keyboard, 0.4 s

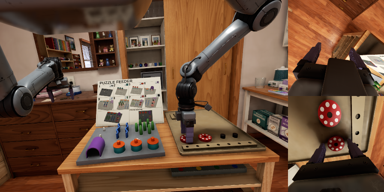R 168 331 573, 0 100 0, 0 0 -100, 70. L -498 167 803, -11 96 28, 93 -1 38, 94. Base. Camera 361, -2 23 97, 100 8 0

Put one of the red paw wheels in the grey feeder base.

R> a1 f9
